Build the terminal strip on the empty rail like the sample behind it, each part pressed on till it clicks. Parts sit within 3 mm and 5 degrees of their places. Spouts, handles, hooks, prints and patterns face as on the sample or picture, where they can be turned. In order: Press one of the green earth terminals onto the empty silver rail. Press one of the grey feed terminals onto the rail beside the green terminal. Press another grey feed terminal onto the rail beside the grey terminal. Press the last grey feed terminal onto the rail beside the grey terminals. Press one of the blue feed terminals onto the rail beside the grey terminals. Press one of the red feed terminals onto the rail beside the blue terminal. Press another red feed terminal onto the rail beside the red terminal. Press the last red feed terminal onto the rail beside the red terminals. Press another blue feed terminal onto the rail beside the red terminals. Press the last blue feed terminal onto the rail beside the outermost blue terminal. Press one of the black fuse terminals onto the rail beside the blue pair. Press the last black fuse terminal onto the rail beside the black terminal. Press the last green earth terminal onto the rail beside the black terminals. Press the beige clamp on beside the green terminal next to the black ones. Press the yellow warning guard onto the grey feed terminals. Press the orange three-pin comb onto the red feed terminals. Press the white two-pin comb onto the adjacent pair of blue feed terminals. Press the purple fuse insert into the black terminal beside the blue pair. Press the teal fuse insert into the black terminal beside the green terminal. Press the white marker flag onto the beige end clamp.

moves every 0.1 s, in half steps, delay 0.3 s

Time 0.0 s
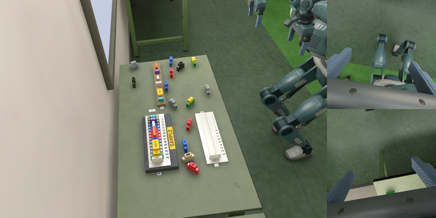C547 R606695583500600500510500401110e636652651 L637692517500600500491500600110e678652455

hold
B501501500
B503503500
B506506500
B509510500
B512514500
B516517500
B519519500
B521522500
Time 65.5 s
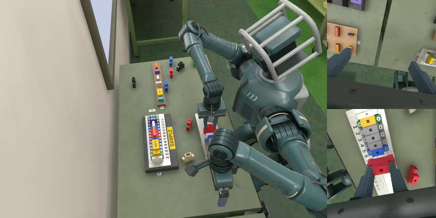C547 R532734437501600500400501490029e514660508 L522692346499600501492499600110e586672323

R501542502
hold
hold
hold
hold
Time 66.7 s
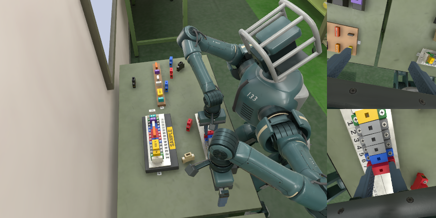C547 R533747436501600500401501490029e512664504 L522692346499600501492499600110e586672323

R500528500
R500534500
R500534500
R500532500
R500522500
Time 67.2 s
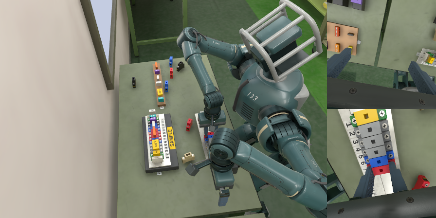C547 R533748436501600499401501490029e512665503 L523692347499600500492499600110e586672323

R500512500
R500504500
R500498500
R500496500
hold
hold
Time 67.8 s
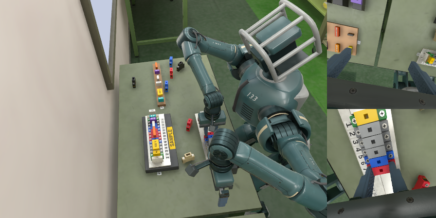C547 R533748436501600499401501490029e512665504 L522692346499600501492499600110e586672323

R500498500502500499515
hold
hold
R500502500
hold
hold
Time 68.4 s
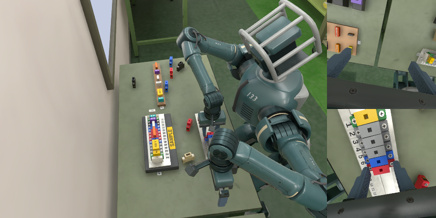C547 R533747436501600500400501490044e512665503 L522692346499600501492499600110e586672323

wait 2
R497484503500494500503
R494470507500490500500
R486468514500482500500
R479478519500474500500
R476486522500468500500
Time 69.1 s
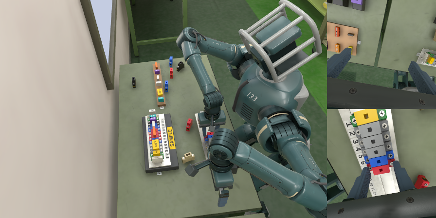C547 R532745437501600500401501487047e512664505 L522692346499600501492499600110e586672323

R474490523500464500500
R475494524500464500500e497506531
R473496525501464502500
R473498525501464502500
R473500523500462500500
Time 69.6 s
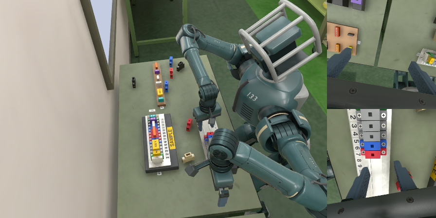C547 R527740442501600500408501461047e511666514 L522692346499600501492499600110e586672323

R473500523500462500500
R473500525500464500500
R475502524501464502500
R474502523501464502500
R474502523500464500500
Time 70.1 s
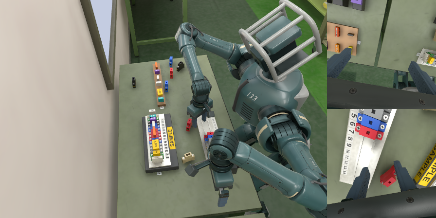C547 R520740448500600500426500433047e510670522 L522692346499600501492499600110e586672323

R474504523500466500500
R479504519500472500500
R485504512500480500500
R487510511500482500500
R484516515501480502500
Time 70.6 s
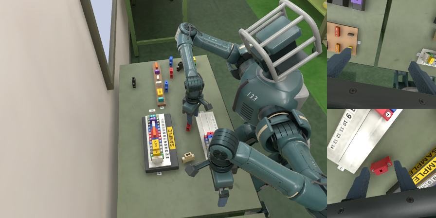C547 R513741455500600500451500413047e510674529 L522692346499600501492499600110e586672323

R489512511501484502500
hold
hold
R500510500501500497500
R503520501501498497500
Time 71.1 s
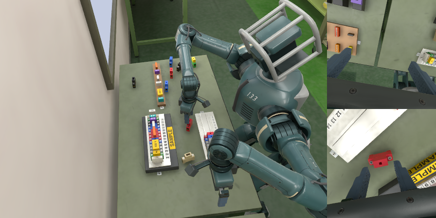C547 R510743457499600500465499406047e510677532 L522692346499600501492499600110e586672323

R502532499
R502534499e496508495
R500524500
hold
hold
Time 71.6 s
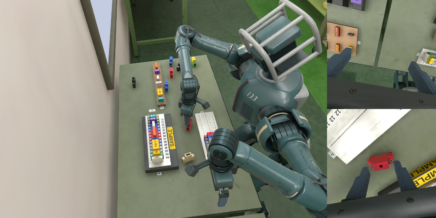C547 R510748457501600500466500406047e509679531 L522692346499600501492499600110e586672323

hold
R500500500500500500472
hold
hold
hold
hold
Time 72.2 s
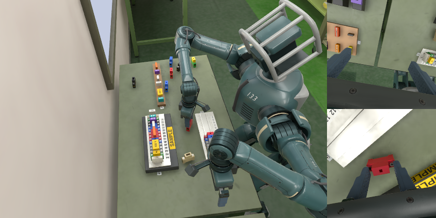C547 R510750457500600500466500406036e509679531 L522692346499600501492499600110e586672323

hold
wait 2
R502478499500502500500
R504456499500506500500
R510444492500516500500
R518448487500526500500
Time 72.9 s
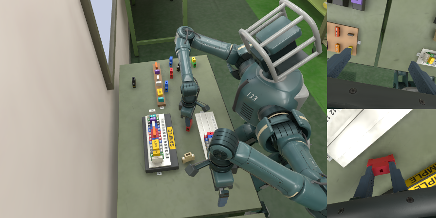C547 R510749457501600500466500406029e509679531 L522692346499600501492499600110e586672323

R525458482500534500500
R527472481500538500500
R527484481500540500500
R527490481500540500500e507474478
R527494481500538500500
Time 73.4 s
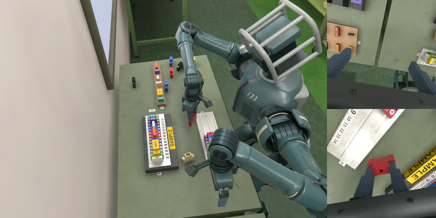C547 R515737454500600500444500417029e511671528 L522692346499600501492499600110e586672323

R527496481499540498500
R527500481499540498500
R527502481500540500500
R527504481500538500500
R527506481498538501500
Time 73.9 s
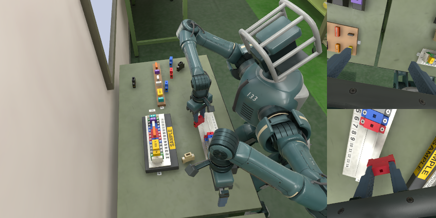C547 R522735449501600500418501443029e512666522 L522692346499600501492499600110e586672323

R527510481497540499500e507482474
R525514482499538498500
R518512487500528500500
R512512491500516500500
R509526495500514500500
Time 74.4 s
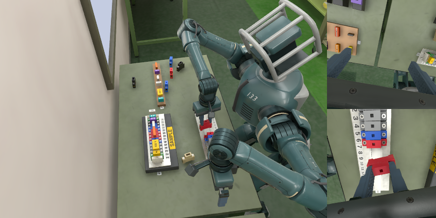C547 R529738444501600500403501475029e514662515 L522692346499600501492499600110e586672323

R510540494500516500500
R509530495
R503510497500504500500
hold
hold
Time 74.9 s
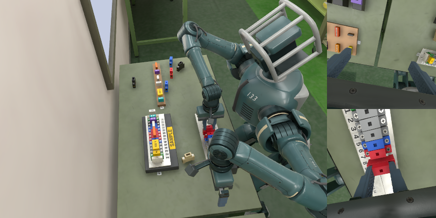C547 R532744442501600500401501489029e513663510 L522692346499600501492499600110e586672323

R500506496
R501512491
R502514493
R500514496
R500516500
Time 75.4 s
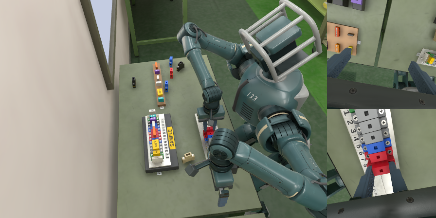C547 R532746441501600500401501490029e512663508 L522692346499600501492499600110e586672323

R500522500
R500528500
R500534500
R501534502
hold
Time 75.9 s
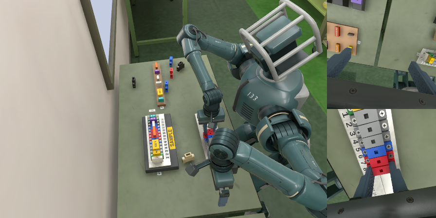C547 R533748441501600500401501490029e512664507 L523692346499600501492499600110e586672323

R501524502
R501512502
R501504502
R501498502
hold
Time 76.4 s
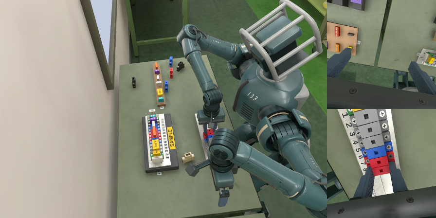C547 R533748440501600499401501490029e512664507 L523692346499600501492499600110e586672323

hold
R501498502501500497515
hold
R500500500
hold
hold
